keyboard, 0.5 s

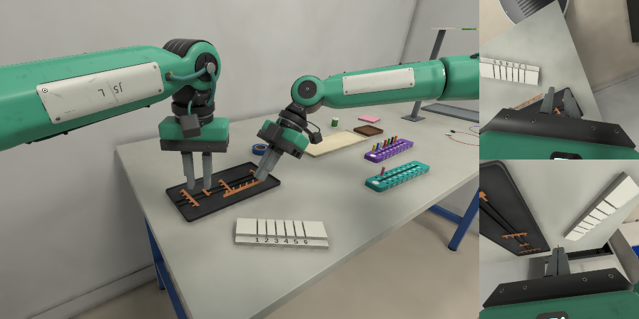R 50 303 502, -50 79 -35, 57 0 -82, 0. L -75 260 404, 0 100 -1, -100 0 6, 20. Camera 404, 0 47 88, 100 0 0

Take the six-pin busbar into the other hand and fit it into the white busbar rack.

R> d9 r4 s32 q21 x1 L> d32 f6 w11 e9
